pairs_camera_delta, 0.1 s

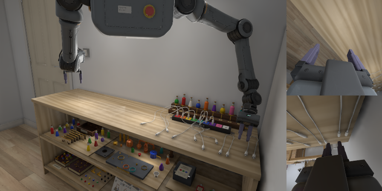R 485 203 831, -37 88 -30, 85 20 -48, 24. L -519 -104 1285, -3 96 28, 98 -3 21, 94. Base. Camera 479, 3 -96 -28

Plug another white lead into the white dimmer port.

R: position x=+7 y=+18 z=-23 rotation rx=-8.5 ry=-0.9 rz=+4.0 | L: position x=+0 y=+0 z=+0 | base forward=+0 left=+0 turn_left=+0.0
